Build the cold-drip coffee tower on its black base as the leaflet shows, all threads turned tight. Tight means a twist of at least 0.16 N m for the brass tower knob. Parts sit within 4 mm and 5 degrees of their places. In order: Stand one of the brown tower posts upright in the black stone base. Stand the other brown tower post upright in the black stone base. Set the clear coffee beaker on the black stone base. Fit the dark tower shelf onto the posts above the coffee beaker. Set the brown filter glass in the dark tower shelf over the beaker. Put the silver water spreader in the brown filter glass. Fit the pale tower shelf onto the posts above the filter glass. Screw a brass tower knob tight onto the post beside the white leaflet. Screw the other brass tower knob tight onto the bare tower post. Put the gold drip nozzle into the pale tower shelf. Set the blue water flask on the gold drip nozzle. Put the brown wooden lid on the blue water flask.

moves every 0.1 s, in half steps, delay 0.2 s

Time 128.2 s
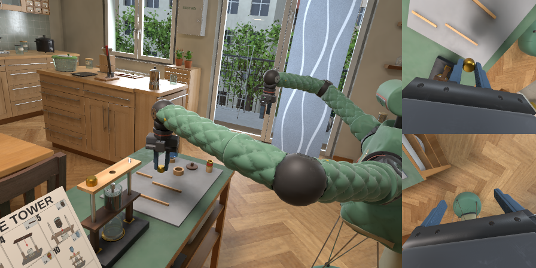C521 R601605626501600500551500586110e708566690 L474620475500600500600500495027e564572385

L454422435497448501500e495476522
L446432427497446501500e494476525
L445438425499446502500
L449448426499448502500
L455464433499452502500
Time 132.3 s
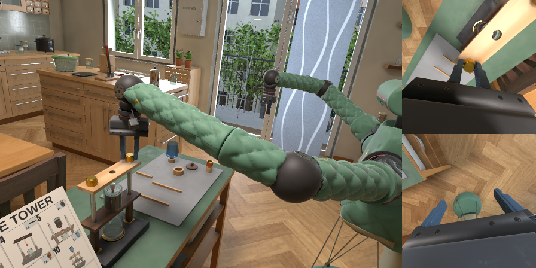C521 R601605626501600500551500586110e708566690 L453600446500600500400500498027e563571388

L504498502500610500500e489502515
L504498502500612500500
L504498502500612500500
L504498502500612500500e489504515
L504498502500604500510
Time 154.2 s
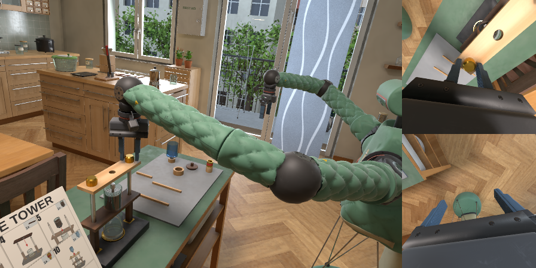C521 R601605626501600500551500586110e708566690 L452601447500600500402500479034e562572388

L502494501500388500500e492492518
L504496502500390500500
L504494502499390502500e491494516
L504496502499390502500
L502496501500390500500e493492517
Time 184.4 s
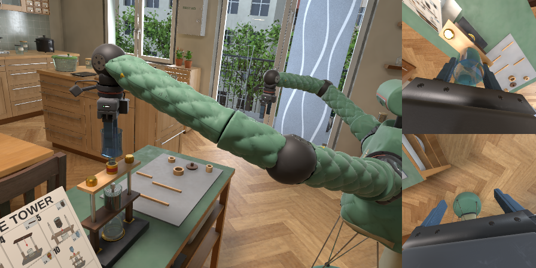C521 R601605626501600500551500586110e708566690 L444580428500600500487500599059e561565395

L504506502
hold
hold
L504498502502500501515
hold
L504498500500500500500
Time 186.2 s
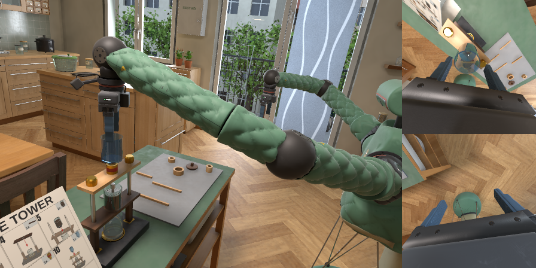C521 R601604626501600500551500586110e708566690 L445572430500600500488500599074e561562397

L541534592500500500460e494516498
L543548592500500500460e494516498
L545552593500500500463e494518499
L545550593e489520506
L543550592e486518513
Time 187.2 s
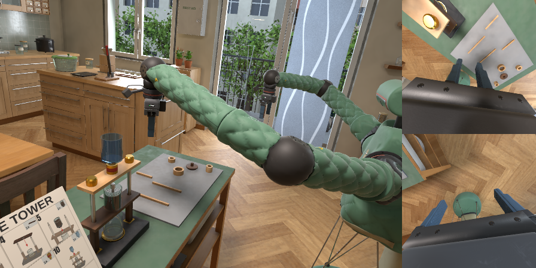C521 R601604626501600500551500586110e708566690 L465590476499600499488501599032e560566396

L543552592e476510540
L542550590e475508544
L542550590e473508547
L542550590e474506550
L541550592e475506554
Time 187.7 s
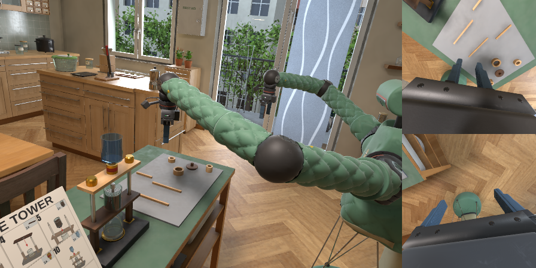C521 R601604626501600500551500586110e708566690 L476604500499600499488501599032e556568402

L543552592e473508558
L541550592e472512562
L541552592e472512566
L541552592e472512571
L542550590e474510572
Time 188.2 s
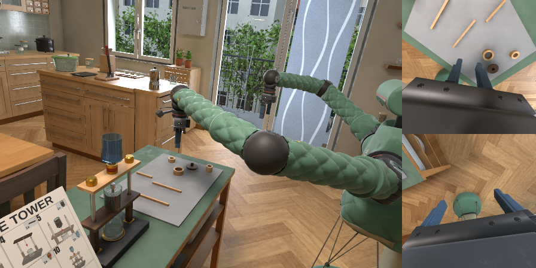C521 R601605626501600500551500586110e708566690 L486619523499600499488500599032e551569412

L544550590e474512576
L543550592e474514580
L540552589e476518583
L540554589e477520584
L537562577e479528576
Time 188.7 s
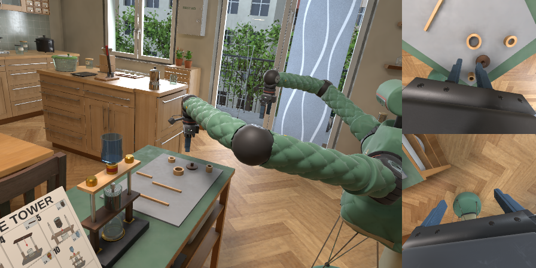C521 R601605626500600500551500586110e708566690 L497633547499600499488501599032e546571428

L532562563e482528568
L518554538
L508538517
L504522502501500498500
hold
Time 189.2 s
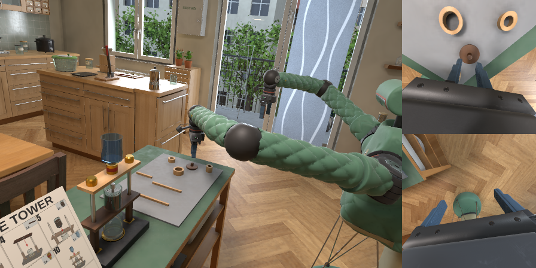C521 R601605626500600500551500586110e708566690 L504648563499600499487501599032e542575443

hold
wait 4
L501498498
hold
hold
L501496498
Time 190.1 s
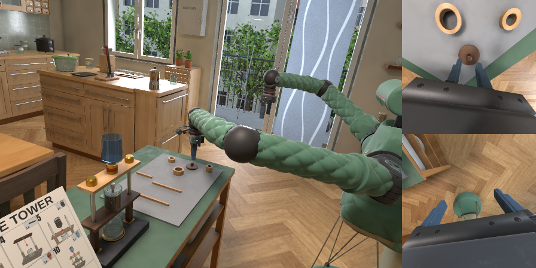C521 R601605626500600500551500586110e708566690 L504650563500600500488500599032e541577443

hold
L501504498
L501518498
L501532498
L500538500e494524515
L501534498e495518517
L503526499
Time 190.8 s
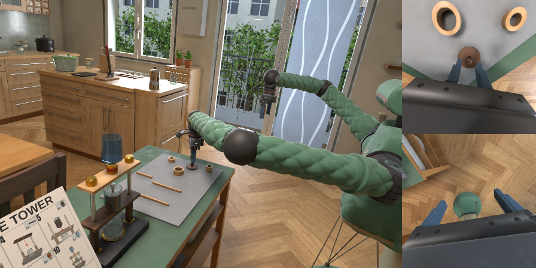C521 R601605626500600500551500586110e708566690 L504655563500600500488500599032e541579443

L503516499
hold
hold
L503498499500500500468
hold
hold
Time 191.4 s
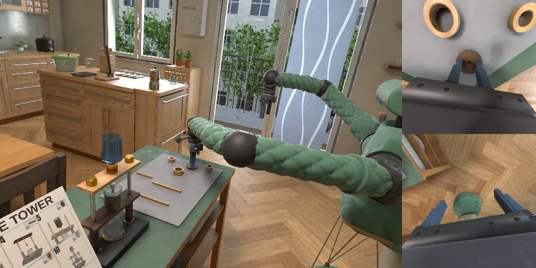C521 R601605626500600500551500586110e708566690 L503661563500600500488500599032e540581444

hold
hold
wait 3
L501472498
L500444496500496500500
L491422475502488501500e507472490
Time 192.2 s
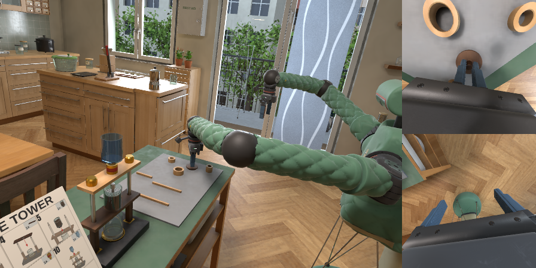C521 R601605626500600500551500586110e708566690 L504661563500600500488500599015e540581444

L481416448500478500500
L471418425500472500500
L466426416500472500500
L463430413500472500500e515484450
L463430413498470499500e518478453
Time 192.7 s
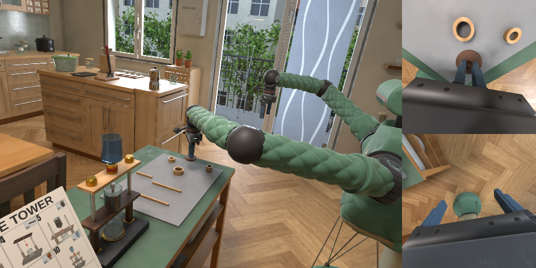C521 R601604626500600500551500586110e708566690 L500643554500600500474500597015e543574435

L464428415498470499500e516484457
L465428413499470502500e516488457
L463430413499472502500e517488460
L463428413500472500500e514490467
L467430414498472499500e515488469
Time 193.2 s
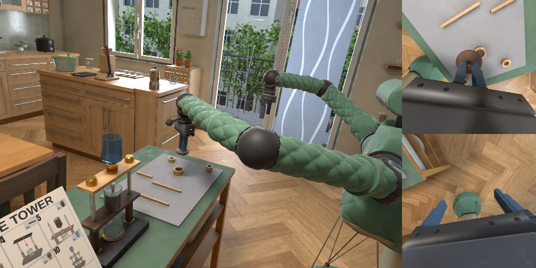C521 R601605626500600500551500586110e708566690 L490626532500600500450500587015e549569419

L466430416498470499500e513490475
L466428416500470500500e512492477
L466430416500472500500e513490479
L466430416499472502500e513484484
L466428416497472501500
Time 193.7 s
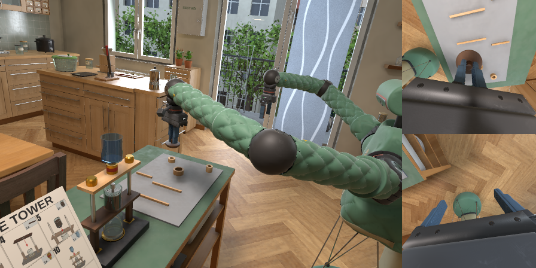C521 R601605626500600500551500586110e708566690 L480608509501600500429500571015e554566407

L467428414497470501500
L468430417500472500500
L466430416500472500500e506484501
L466430416499472502500e507478503
L466426416497470501500e504478510
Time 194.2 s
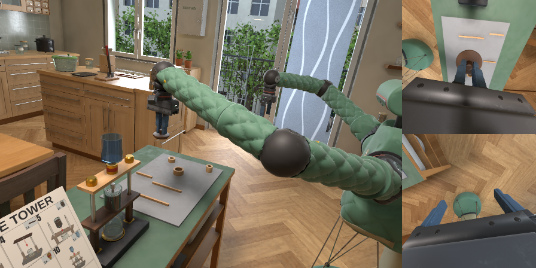C521 R601605626500600500551500586110e708566690 L470591487500600500414500550015e559563400

L468428417497472501500e500482515
L466432416500472500500e498480519
L465436413499470502500e498480521
L465444409499470502500e492482525
L461452403497470501500e492486529
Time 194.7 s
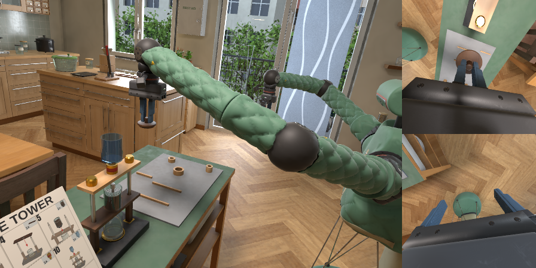C521 R601605626500600500551500586110e708566690 L461573465500600500404500526015e562557398

L460468400497470501500e489490530
L460482400499470502500e485494531
L464500406499474502500
L469512419497478501500
L480524446497486501500
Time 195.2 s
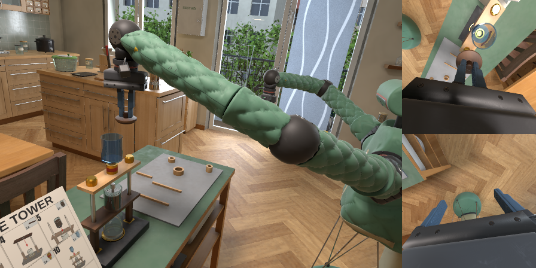C521 R601605626501600500551500586110e708566690 L450564440500600500400500499015e562554401

L491528475500492500500
L501520494
hold
hold
L504494502
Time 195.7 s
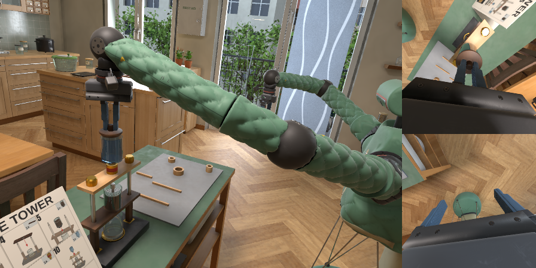C521 R601605626501600500551500586110e708566690 L444570427500600500401500488015e561557400

L504496502
L503502503
L504510506499500502500
L505512504
L506510502
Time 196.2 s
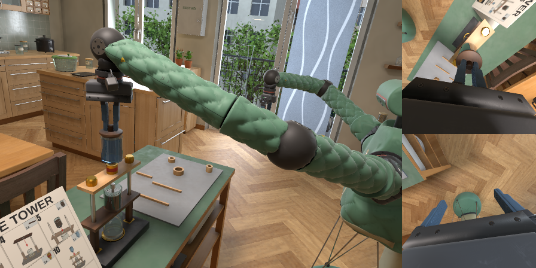C521 R601605626500600500551500586110e708566690 L444570428500600500401500488015e561557400

L506506501
hold
hold
hold
L504496502500500500525
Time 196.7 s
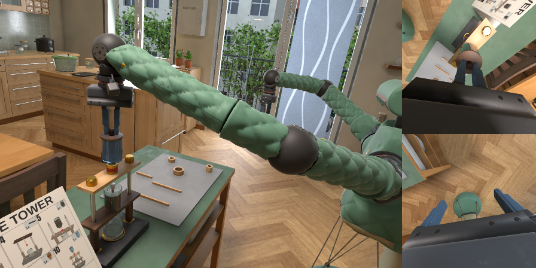C521 R601604626500600500551500586110e708566690 L445573428500600500401500488015e561559398

hold
hold
hold
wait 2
L504484502
L504462502e487478540
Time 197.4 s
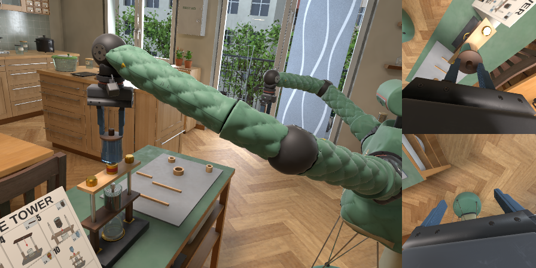C521 R601605626501600500551500586110e708566690 L445573428500600500401500488040e561559398

L522448516
L552452537
L574468555
L584482562e519504465
L584492564e518504468
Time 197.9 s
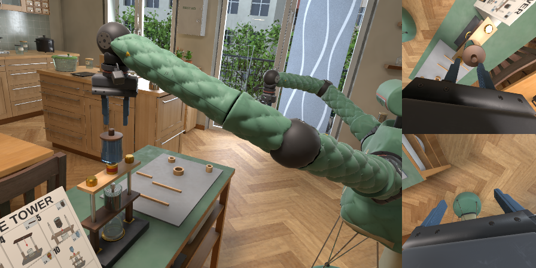C521 R601605626501600500551500586110e708566690 L449566432500600500401500488040e563556397

L584494564
L569494553
L549496538
L529496523
L515498511
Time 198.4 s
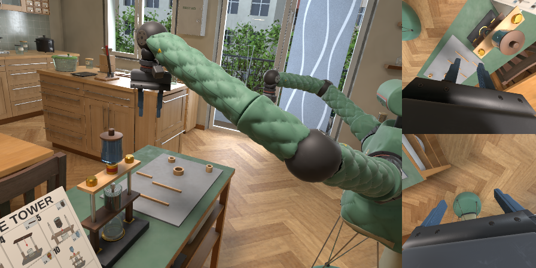C521 R601605626501600500551500586110e708566690 L469563447499600500401499488040e569557386

hold
L504496500
hold
hold
hold
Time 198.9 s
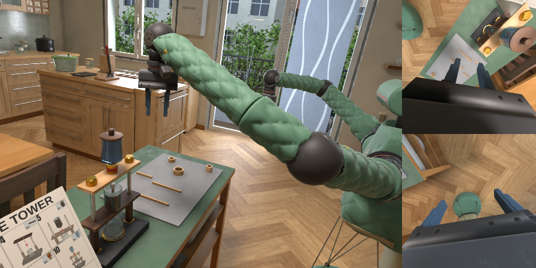C521 R601605626501600500551500586110e708566690 L472563450500600500401500488040e570558385

L505494504
hold
hold
hold
hold
hold
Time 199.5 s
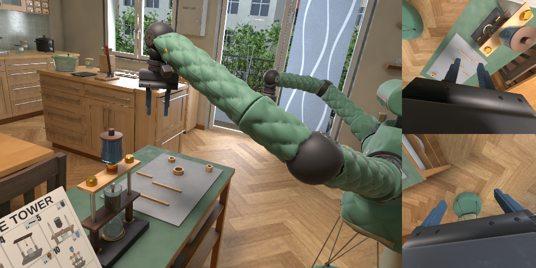C521 R601605626500600500551500586110e708566690 L472563450500600500401500488040e570558385

hold
hold
hold
hold
hold
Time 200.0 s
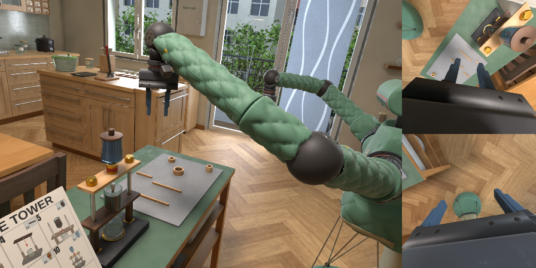C521 R601605626501600500551500586110e708566690 L472563450500600500401500488040e570558385

done
